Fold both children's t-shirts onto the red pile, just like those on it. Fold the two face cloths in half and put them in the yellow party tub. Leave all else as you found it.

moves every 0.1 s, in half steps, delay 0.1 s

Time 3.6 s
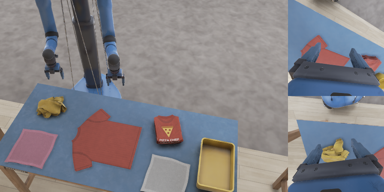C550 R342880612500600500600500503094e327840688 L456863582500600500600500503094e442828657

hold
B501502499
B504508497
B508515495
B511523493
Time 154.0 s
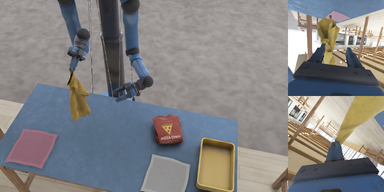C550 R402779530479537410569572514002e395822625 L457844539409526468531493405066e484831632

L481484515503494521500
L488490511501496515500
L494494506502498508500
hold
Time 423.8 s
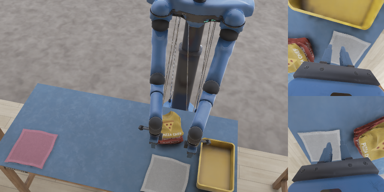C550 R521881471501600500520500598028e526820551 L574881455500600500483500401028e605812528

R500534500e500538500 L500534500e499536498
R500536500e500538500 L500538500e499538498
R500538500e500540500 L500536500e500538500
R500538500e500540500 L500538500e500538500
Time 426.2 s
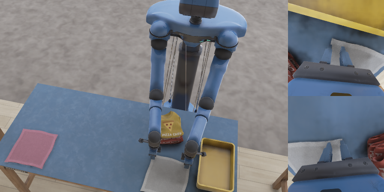C550 R521916471501600500520500598028e526857551 L575916455500600499483499401028e605850529

R504518503 L507516496
R501518502 L504514500
R501516502 L503514501
R501514502 L501512502
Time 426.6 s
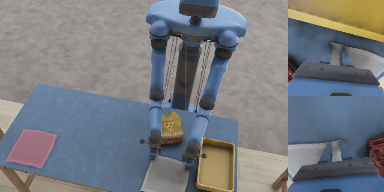C550 R522920471500600500521500598028e526857551 L576920454500600500483500401028e606848527

R501512502 L500508500
L500508500
hold
hold
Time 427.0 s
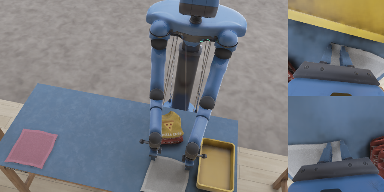C550 R522921471500600499521501598028e526857551 L576920454500600500483500401028e606847527

hold
hold
hold
L500508500
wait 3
R501510502502500499492 L500508500502500499492
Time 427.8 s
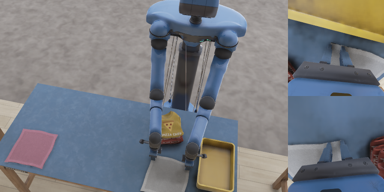C550 R522921471500600499521501598028e526857551 L576921454500600500483500401028e606847527

hold
hold
L500506500
R499512503503498501492 L501506502500500500492
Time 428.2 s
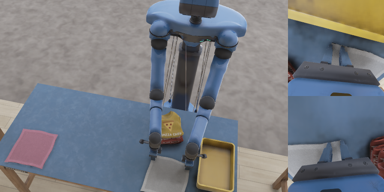C550 R522921471500600499521501598022e526857551 L576921454500600500483500401020e605846526

L501508502
R499510503502500499493 L500508500502500499495
hold
R499512503500500500497 L501508502500500500497
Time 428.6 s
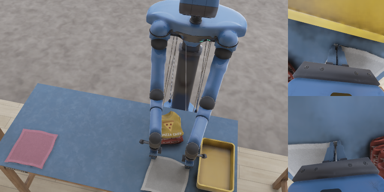C550 R522921471500600499520501598009e526857551 L576920454500600500483500401007e605846526

hold
R499512503503500501497
hold
L501508502502500499497
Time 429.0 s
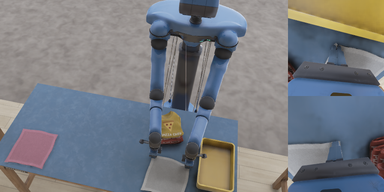C550 R522921471500600499520501598000e526857551 L576920454500600499483499401004e606848527

R498510501
L501510502
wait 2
L501508502
R501512502
hold
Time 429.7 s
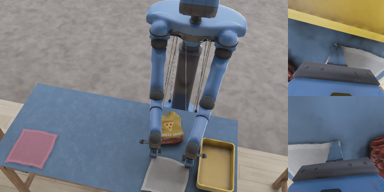C550 R522921471500600500520500598000e526857551 L576920454500600499483499401003e605848527

L501510502
R498510501
hold
hold
R499512503
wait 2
R501498497
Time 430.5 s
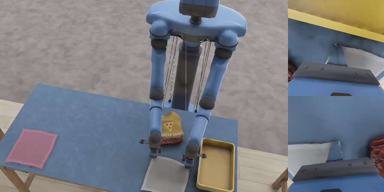C550 R522921471500600499520501598000e526857551 L576920454500600499483499401003e605847527

R500494496
R498494492
R498492488502500499500 L501508502
hold
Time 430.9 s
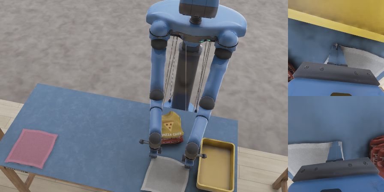C550 R522920471500600500520500598000e526856550 L576920454501600500483500401003e605847527

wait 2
R499500498
hold
L500500500
hold
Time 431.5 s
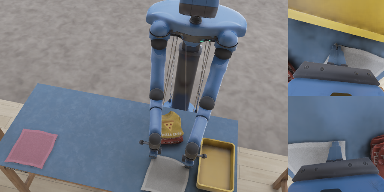C550 R522919470500600501520499598000e526853548 L576920454500600500483500401003e605847527

hold
L500502500
R501500502
R501500502500500500534
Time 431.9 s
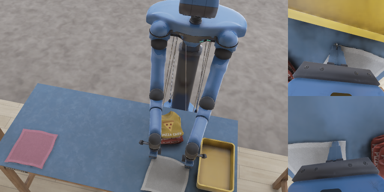C550 R522919469500600501520499598000e526853548 L576920454501600500483500401003e605847527

hold
hold
hold
hold
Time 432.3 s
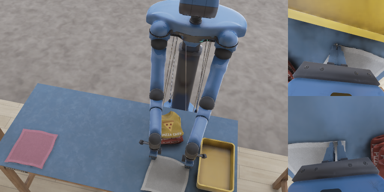C550 R522919470500600501520499598020e526854549 L576920454501600500483500401003e605847527

hold
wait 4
R500502500
R501506502
R505510504
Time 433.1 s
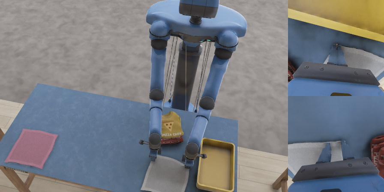C550 R522919470500600501520499598034e526854549 L576920454501600500483500401003e605847527

R506510506
R505510504498500501500
R502510504
R501512502
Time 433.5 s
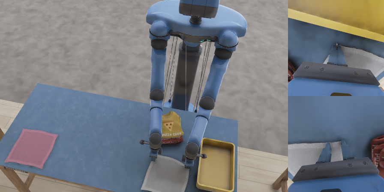C550 R523921470500600500520500598034e527856550 L576920454500600500483500401003e605847527

hold
hold
hold
R502510504
hold
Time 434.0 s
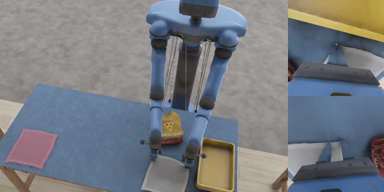C550 R523921470500600499520501598034e527856550 L576920454500600500483500401003e605847527

hold
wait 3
R501510502502500499492
hold
R501512502
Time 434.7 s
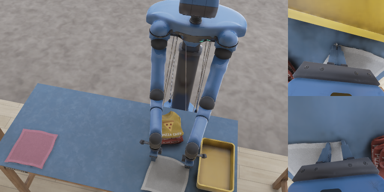C550 R523921470500600500520501598032e527856550 L576920454501600500483500401003e605847527

R501512502502500499492
hold
R499510503502500499492
hold
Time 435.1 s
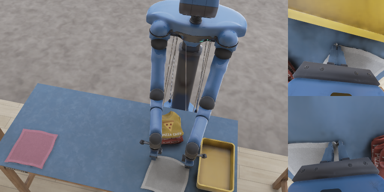C550 R523921470500600500520500598013e527855550 L576920454500600500483500401003e605847527

R499512503501500502495
hold
R499512503500500500497
R499510503
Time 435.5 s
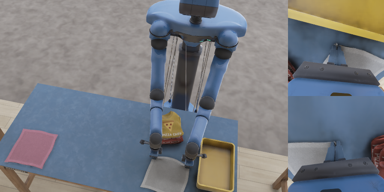C550 R523921471500600500520501598004e527856550 L576920454500600500483500401003e605847527

hold
R499512503
hold
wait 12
R498500496498500501500 L500490496496500500500
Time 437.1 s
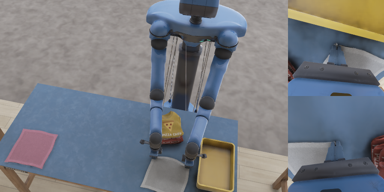C550 R523921471500600499520501598004e527856550 L576920454500600500483500401003e605847527

R498486492494498501500 L499478494490500503500
R496470484488498502500 L498466492485500506500
R494460481482500505500 L498458488482500505500
R494460476481500506500 L497458486480502504500
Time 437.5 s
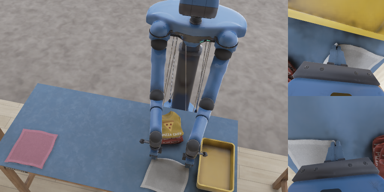C550 R522916468499600492520508598004e527859552 L576915452498600491483491402003e607855531

R495466475481500506500 L496462484480502504500
R495476478484500504500 L497474486483502502500
R495486482488500502500 L498482488489500501500
R497492490 L498492492494500501500
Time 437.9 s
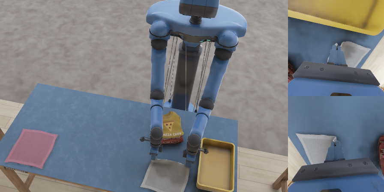C550 R521910463495598479519521596004e527861554 L575908449495597478482477404003e608861535

L499496498
hold
hold
hold
hold
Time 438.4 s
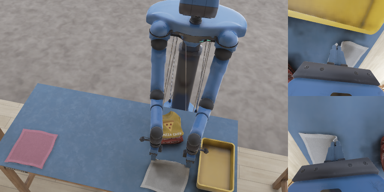C550 R521909462495597478519523595004e527862554 L575907449495597476482476405003e608861536

hold
R499500503
hold
hold
R500500500
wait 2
R500498500 L500498500
R500490500e500492500 L500490500e500490500
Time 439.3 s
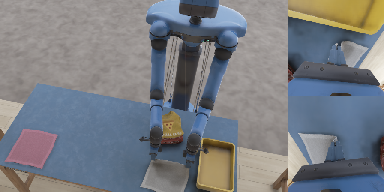C550 R521909462495597478519523596004e527862555 L575907449495597476482476405003e608861536

R500480500e501482502 L500480500e500480500
R501470502e501472502 L500470500e500470500
R501462502e501464502 L501462502e500462500
R500452500e500458500 L501452502e500458500
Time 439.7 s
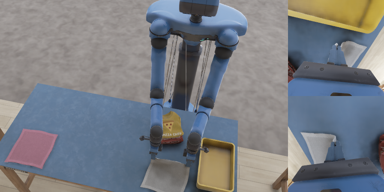C550 R521905462495597478519523595004e527858555 L575903449495597476482476405003e608857536

R500448500e500458500 L501448502e499458498
R500452500e500460500 L500452500e499458498
R500458500e500460500 L500456500e499458498
R500458500e501460502 L500460500e500458500
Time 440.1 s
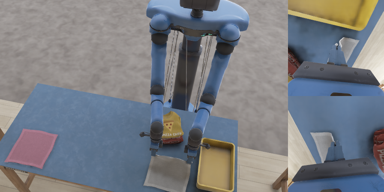C550 R521895462495597478519523595004e527849554 L575892449495597476482476405003e608848536

R500458500e501460502 L500458500e500458500
R500458500e500460500 L500458500e500460500
R500460500e501462502 L500460500e500460500
R501460502e501462502 L500460500e500460500
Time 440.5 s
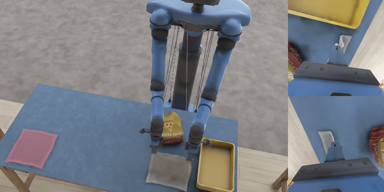C550 R521885462495597478519523596004e527839554 L575883449495597476482476405003e608839535

R501462502e501462502 L500460500e500460500
R500460500e500460500 L501460502e500460500
R500458500e500460500 L501458502e500460500
R500458500e500460500 L500458500e500460500
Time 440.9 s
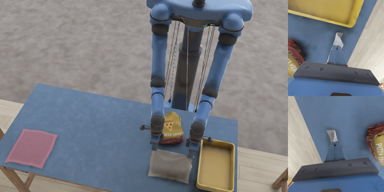C550 R521877462495597478519523596004e527830554 L575874449495597476482476405003e608830536

R500460500e500462500 L500460500e500460500
R500458500e500462500 L501460502e500460500
R498458501e501462502 L501458502e500460500
R498460501e501462502 L500458500e500460500
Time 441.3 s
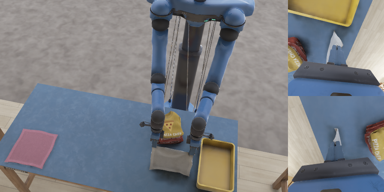C550 R521867462495597478519523595004e527821554 L575865449495597476482476405003e608821536

R501462502e501462502 L500462500e500460500
R501462502e501462502 L500464500e500460500
R500468500e501462502 L501468502e501462502
R500478500e501470502 L501476502e501470502
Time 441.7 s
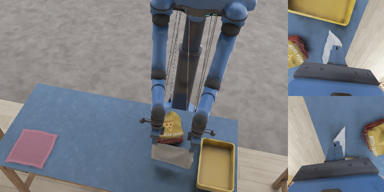C550 R521859462495597478519523595004e527813555 L575856448495597476482476405003e608812536

R500488500e501484502 L500488500e500484500
hold
R500498500
hold
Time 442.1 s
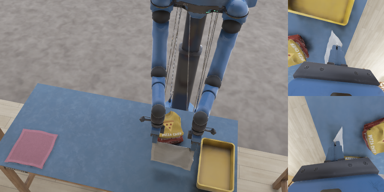C550 R521856462495597478519523595004e527808555 L575853449495597476482476405003e608807536

hold
hold
hold
hold
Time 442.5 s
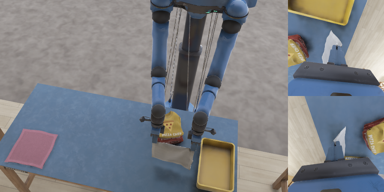C550 R521856462495597478519523596004e527808555 L575853448495597476482476405003e608807536

hold
hold
hold
hold
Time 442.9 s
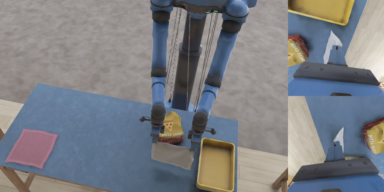C550 R521856462495597478519523596004e527808555 L575853448495597476482476405003e608807536

hold
hold
hold
hold
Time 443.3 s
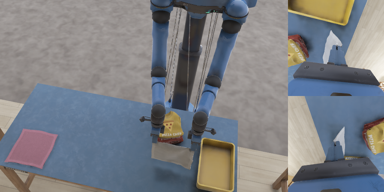C550 R521856462495597478519523596004e527808555 L575853448495597476482476405003e608807536

hold
hold
hold
hold
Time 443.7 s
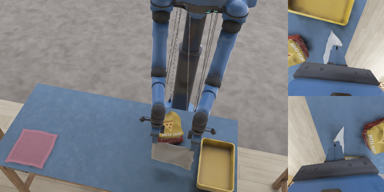C550 R521856462495597478519523596004e527808555 L575853448495597476482476405003e608807536

hold
hold
hold
hold
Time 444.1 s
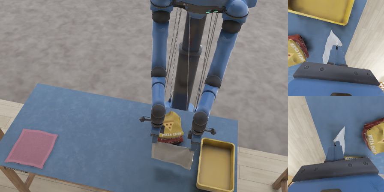C550 R521856462495597478519523596004e527808555 L575853448495597476482476405003e608807536

hold
hold
hold
hold
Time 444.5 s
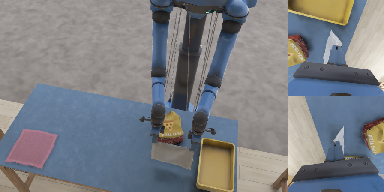C550 R521856462495597478519523596004e527808555 L575853448495597476482476405003e608807536

hold
B499497500
B498491500
B496484500
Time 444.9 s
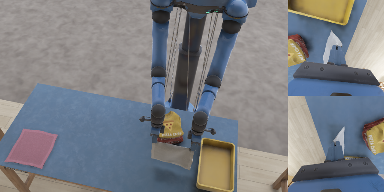C550 R520856463495597478519523596004e527808555 L575853449495597476482476405003e608807536

B495476500
B493469500
B491463500
B490459501
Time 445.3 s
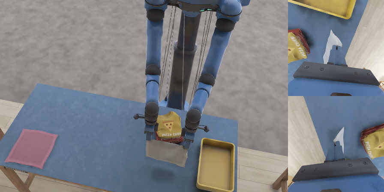C550 R510856468495597478519523596004e518808559 L564853454495597476483476405003e599807540

B489455501
B488451500
B488448500
B488446501
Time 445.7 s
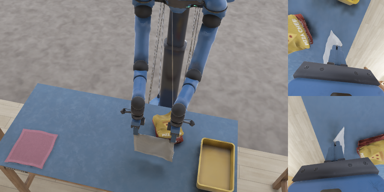C550 R491856477495597478519523596004e499808568 L545853463495597476483476405003e580807549

L496498502 B487445501
B487446500
B487447500
B488449500
